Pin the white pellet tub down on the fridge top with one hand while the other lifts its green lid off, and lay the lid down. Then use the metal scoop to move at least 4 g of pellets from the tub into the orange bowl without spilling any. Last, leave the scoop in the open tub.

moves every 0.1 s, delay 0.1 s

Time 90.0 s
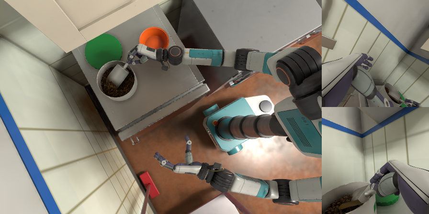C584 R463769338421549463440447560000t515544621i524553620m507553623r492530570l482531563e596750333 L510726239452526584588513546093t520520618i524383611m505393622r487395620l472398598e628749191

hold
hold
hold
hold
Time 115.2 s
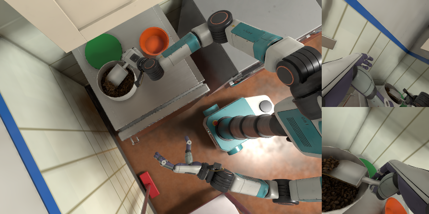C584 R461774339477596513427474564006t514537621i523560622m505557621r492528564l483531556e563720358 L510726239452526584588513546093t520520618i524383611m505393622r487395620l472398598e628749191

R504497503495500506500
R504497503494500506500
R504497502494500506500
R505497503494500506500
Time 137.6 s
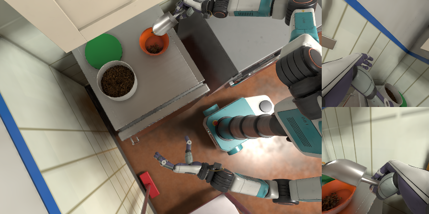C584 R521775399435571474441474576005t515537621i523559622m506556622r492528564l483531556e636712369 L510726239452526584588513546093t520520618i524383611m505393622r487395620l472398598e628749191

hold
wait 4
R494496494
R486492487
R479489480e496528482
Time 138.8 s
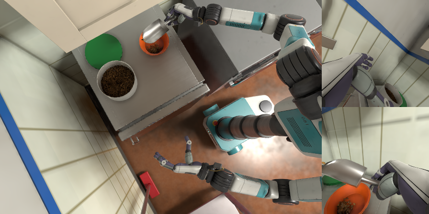C584 R507770385435571474441474576005t515537621i523559622m506556622r492528564l483531556e631731355 L510726239452526584588513546093t520520618i524383611m505393622r487395620l472398598e628749191

R475498471
R475499470
R475500470500500500500
R475499470
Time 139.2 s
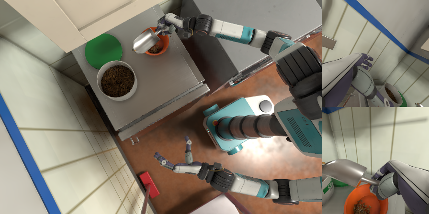C584 R496769372435571474441474576005t515537621i523559622m506556622r492528564l483531556e621742344 L510726239452526584588513546093t520520618i524383611m505393622r487395620l472398598e628749191

R476500470500500499500
R476499470
R476499470501500500500
R475499469
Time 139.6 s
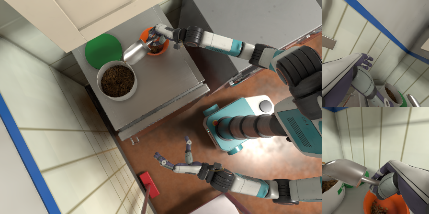C584 R486769359436572475440474576005t515537621i523559622m506556622r492528564l483531556e611750333 L510726239452526584588513546093t520520618i524383611m505393622r487395620l472398598e628749191

R475499470501499499500
R476498470502499498500
R476496471503500496500e473506481
R479492475507500492500e473502490
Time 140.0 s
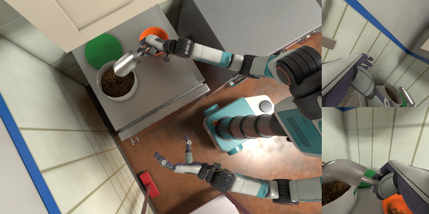C584 R475769346438575477439473575005t515537621i523559622m506556622r492528564l483531556e600753323 L510726239452526584588513546093t520520618i524383611m505393622r487395620l472398598e628749191

R484488482511500489500e473498497
R489485489512500487500
R493485492512500487500
R494485494512500487500
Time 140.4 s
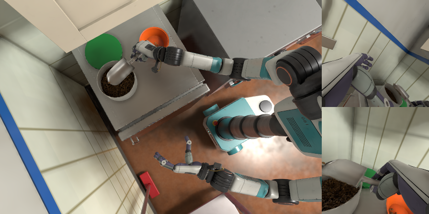C584 R470764341453588491434472570005t515537621i523559622m506556622r492528564l483531556e588752322 L510726239452526584588513546093t520520618i524383611m505393622r487395620l472398598e628749191

R495487494512500486500
R495487495512500486500
R494489495512499487500
R493496493512499487500
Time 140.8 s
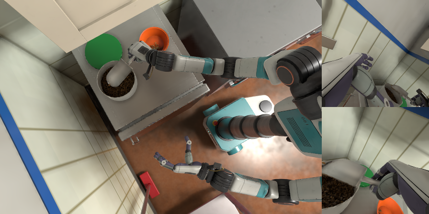C584 R468759339472596509429473565005t515537621i523559622m506556622r492528564l483531556e577749323 L510726239452526584588513546093t520520618i524383611m505393622r487395620l472398598e628749191

R493504492512500487500
R493513492510500489500
R493519493507500492500
R496518496504500496500
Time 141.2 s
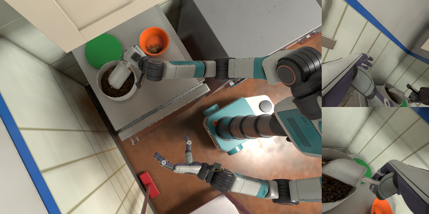C584 R465764337489597524424476561005t515537621i523559622m506556622r492528564l483531556e569746321 L510726239452526584588513546093t520520618i524383611m505393622r487395620l472398598e628749191

R498513498
R500512499499500501500
R500511499498500502500
R500512500498500502500
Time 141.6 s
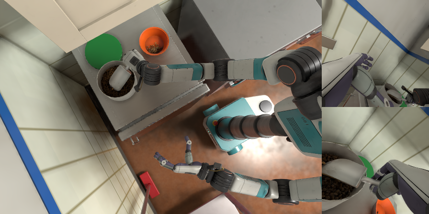C584 R465770336489596524424476561005t515537621i523559622m506556622r492528564l483531556e570747320 L510726239452526584588513546093t520520618i524383611m505393622r487395620l472398598e628749191

R500512500498500503500e505501503
R501511500498500503500
R501510500498500502500
R500507499
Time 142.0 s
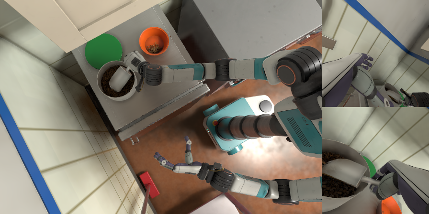C584 R465775336486597521425475562005t515537621i523559622m506556622r492528564l483531556e572747320 L510726239452526584588513546093t520520618i524383611m505393622r487395620l472398598e628749191

hold
hold
hold
hold
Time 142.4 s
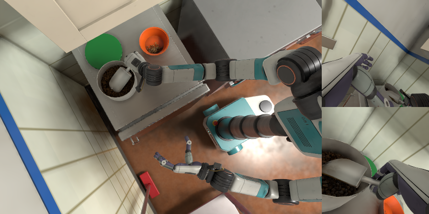C584 R464776336485597521425475562005t515537621i523559622m506556622r492528564l483531556e572747320 L510726239452526584588513546093t520520618i524383611m505393622r487395620l472398598e628749191

hold
hold
hold
hold
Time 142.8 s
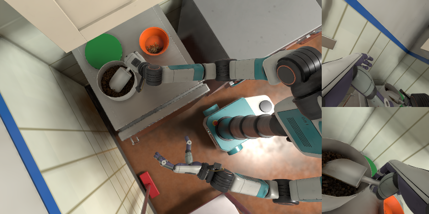C584 R464776336485597521425475562005t515537621i523559622m506556622r492528564l483531556e572747320 L510726239452526584588513546093t520520618i524383611m505393622r487395620l472398598e628749191

hold
hold
hold
hold
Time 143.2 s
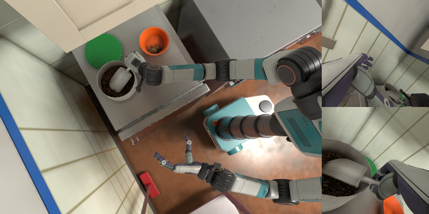C584 R464776336485597521425475562005t515537621i523559622m506556622r492528564l483531556e572747320 L510726239452526584588513546093t520520618i524383611m505393622r487395620l472398598e628749191

hold
hold
hold
hold
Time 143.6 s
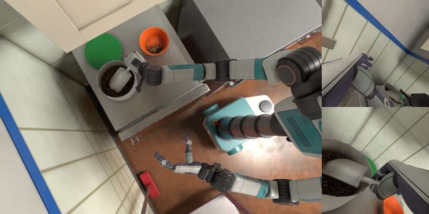C584 R464776336485597521425475562005t515537621i523559622m506556622r492528564l483531556e572747320 L510726239452526584588513546093t520520618i524383611m505393622r487395620l472398598e628749191

hold
hold
hold
hold
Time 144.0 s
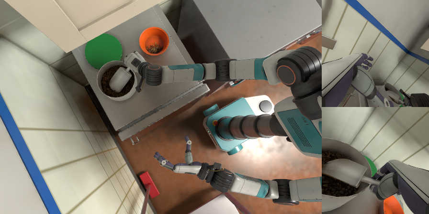C584 R464776336485597521425475562005t515537621i523559622m506556622r492528564l483531556e572747320 L510726239452526584588513546093t520520618i524383611m505393622r487395620l472398598e628749191

hold
hold
hold
hold
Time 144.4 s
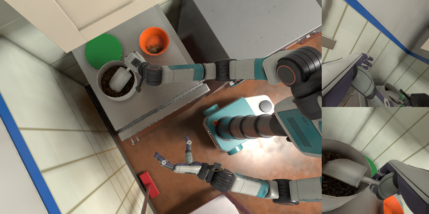C584 R464776336485597521425475562005t515537621i523559622m506556622r492528564l483531556e572747320 L510726239452526584588513546093t520520618i524383611m505393622r487395620l472398598e628749191

hold
hold
hold
hold
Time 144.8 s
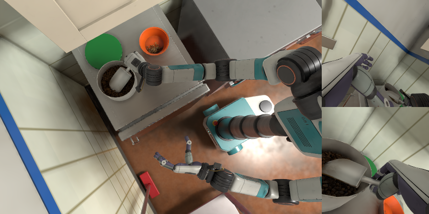C584 R464776336485597521425475562005t515537621i523559622m506556622r492528564l483531556e572747320 L510726239452526584588513546093t520520618i524383611m505393622r487395620l472398598e628749191

hold
hold
hold
hold
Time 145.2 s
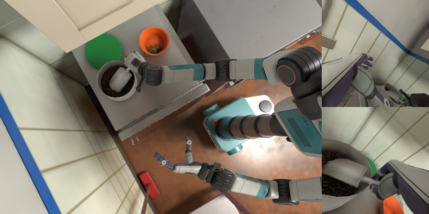C584 R464776336485597521425475562005t515537621i523559622m506556622r492528564l483531556e572747320 L510726239452526584588513546093t520520618i524383611m505393622r487395620l472398598e628749191

hold
hold
hold
hold
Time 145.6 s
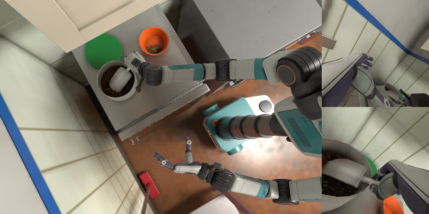C584 R464776336485597521425475562005t515537621i523559622m506556622r492528564l483531556e572747320 L510726239452526584588513546093t520520618i524383611m505393622r487395620l472398598e628749191

hold
hold
hold
hold
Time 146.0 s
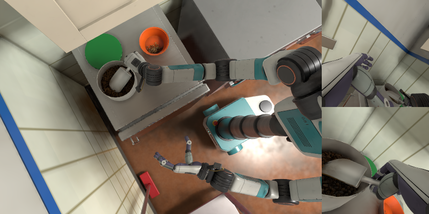C584 R464776336485597521425475562005t515537621i523559622m506556622r492528564l483531556e572747320 L510726239452526584588513546093t520520618i524383611m505393622r487395620l472398598e628749191

hold
hold
hold
hold
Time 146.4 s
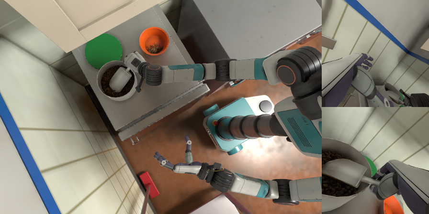C584 R464776336485597521425475562005t515537621i523559622m506556622r492528564l483531556e572747320 L510726239452526584588513546093t520520618i524383611m505393622r487395620l472398598e628749191

hold
hold
hold
hold
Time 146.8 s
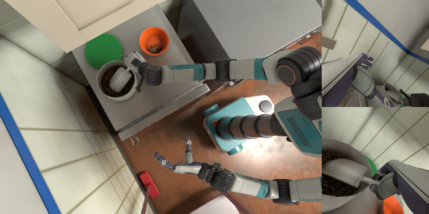C584 R464776336485597521425475562005t515537621i523559622m506556622r492528564l483531556e572747320 L510726239452526584588513546093t520520618i524383611m505393622r487395620l472398598e628749191

hold
hold
hold
hold
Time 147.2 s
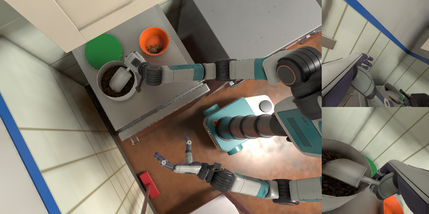C584 R464776336485597521425475562005t515537621i523559622m506556622r492528564l483531556e572747320 L510726239452526584588513546093t520520618i524383611m505393622r487395620l472398598e628749191

hold
hold
hold
hold
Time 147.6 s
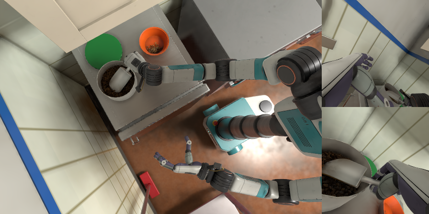C584 R464776336485597521425475562005t515537621i523559622m506556622r492528564l483531556e572747320 L510726239452526584588513546093t520520618i524383611m505393622r487395620l472398598e628749191

hold
hold
hold
hold
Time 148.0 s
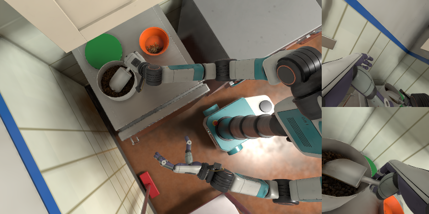C584 R464776336485597521425475562005t515537621i523559622m506556622r492528564l483531556e572747320 L510726239452526584588513546093t520520618i524383611m505393622r487395620l472398598e628749191

hold
hold
hold
hold
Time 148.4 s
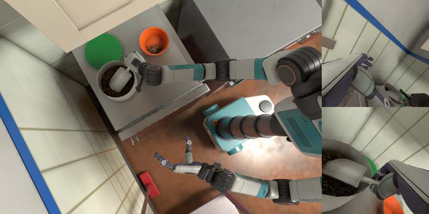C584 R464776336485597521425475562005t515537621i523559622m506556622r492528564l483531556e572747320 L510726239452526584588513546093t520520618i524383611m505393622r487395620l472398598e628749191

Rt504521491i498487496
hold
Rt503518493i498489497m499497499
Rt501508498i499495499m500499500r500500499
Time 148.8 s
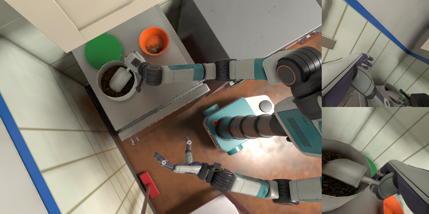C584 R464776336485597521425475562005t515537622i524559622m506556622r492528564l483531556e572747320 L510726239452526584588513546093t520520618i524383611m505393622r487395620l472398598e628749191

Rt500500499i499500500m501500500r500500501l500500501
Rt500500499i500501500m500501500r499500500l499500500
Rt500500499i500501500r500500499l500500499
Rt501500500i500501500m500501500r500500499l501500500
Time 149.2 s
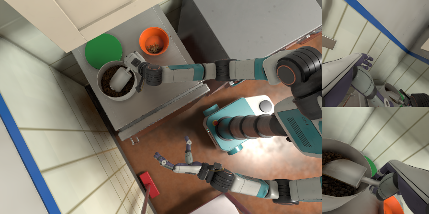C584 R464776336485597521425475562009t514535622i523561623m506558622r492528565l482531556e572747320 L510726239452526584588513546093t520520618i524383611m505393622r487395620l472398598e628749191

Rt501499500i500502500m500502500l501500500
Rt501494500i500506500m500507500r500500503l500500502
Rt500489499i500510500m500511500r500499505l500500508
Rt500486500i500513501m500513501r499502508l500500506
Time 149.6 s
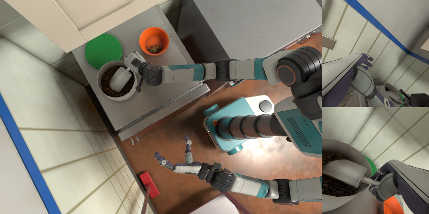C584 R464776336485597521425475562022t515529621i523567623m506565622r492528567l483531559e572747320 L510726239452526584588513546093t520520618i524383611m505393622r487395620l472398598e628749191

Rt500490500i500510500m500510500r499501506l500501509
Rt500495500i500505500m500506500
Rt500499500i500501500r500501503
Ri500499500r500501503l500501504
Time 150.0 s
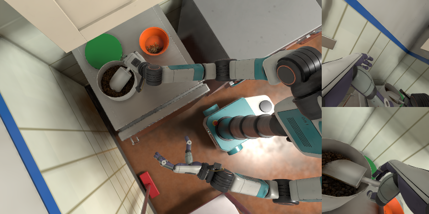C584 R464776336485597521425475562041t515520621i523576623m506575622r491530575l482531566e572747320 L510726239452526584588513546093t520520618i524383611m505393622r487395620l472398598e628749191

Rl500501502
Rr500501502l500501502
Rl500501502
hold
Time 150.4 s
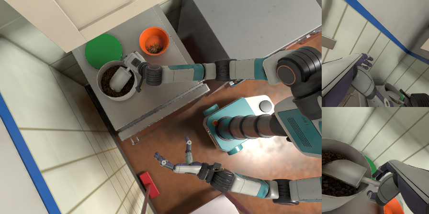C584 R464776336485597521425475562040t515520622i523575623m506575622r492531578l482532569e572747320 L510726239452526584588513546093t520520618i524383611m505393622r487395620l472398598e628749191

Rr500501501
Rl500500501
hold
R501494500r499500500
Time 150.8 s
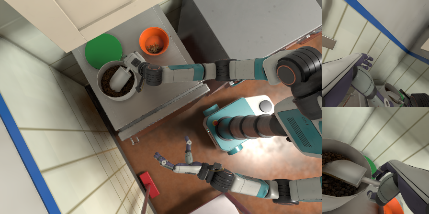C584 R464776336485597521425475562040t515520622i523575623m506575622r492532579l482532570e572747320 L510726239452526584588513546093t520520618i524383611m505393622r487395620l472398598e628749191

R502486499
R503480498r500500499
R504478496499500501500
R509478496497500503500
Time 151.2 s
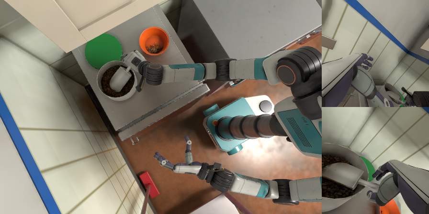C584 R465768335485597520426475562040t515520622i523575623m506575622r491532579l482532570e572747320 L510726239452526584588513546093t520520618i524383611m505393622r487395620l472398598e628749191

R516478495495500505500
R525476494493500508500
R533475493490500510500
R536475493489500512500
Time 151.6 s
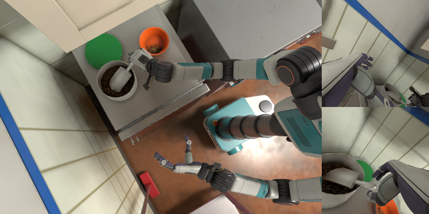C584 R475758332474596510428474565040t515520622i523575623m506575622r491532578l482532570e582751320 L510726239452526584588513546093t520520618i524383611m505393622r487395620l472398598e628749191

R534476493489500512500
R527480495491500510500e529506500
R520486496494500507500e521502508
R511493498496500503500e512499508
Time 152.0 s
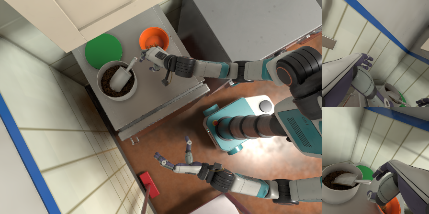C584 R487749328459591497432472568040t515520622i523575623m506575622r491532578l482532570e596754321 L511726239452526584588513546093t520520618i524383611m505393622r487395620l472398598e628749191

R504497500e504498504
Re500499501
hold
R500500500
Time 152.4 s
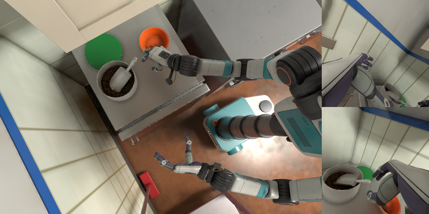C584 R488749328459591496432473568040t515520622i523575623m506575622r491532578l482532570e597753322 L510726239452526584588513546093t520520618i524383611m505393622r487395620l472398598e628749191

hold
hold
hold
hold
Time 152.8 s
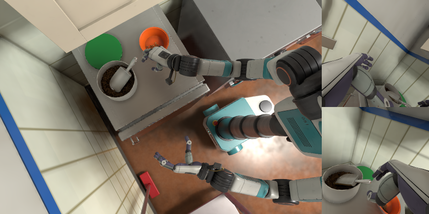C584 R488749328459591496432473568040t515520622i523575623m506575622r491532578l482532570e596753322 L510726239452526584588513546093t520520618i524383611m505393622r487395620l472398598e628749191

hold
hold
hold
hold
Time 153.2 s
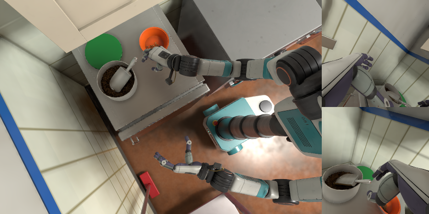C584 R488749328459591496432473568040t515520622i523575623m506575622r491532578l482532570e596753322 L510726239452526584588513546093t520520618i524383611m505393622r487395620l472398598e628749191

hold
hold
hold
hold
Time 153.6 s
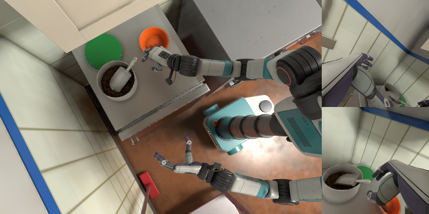C584 R488749328459591496432473568040t515520622i523575623m506575622r491532578l482532570e596753322 L510726239452526584588513546093t520520618i524383611m505393622r487395620l472398598e628749191

done
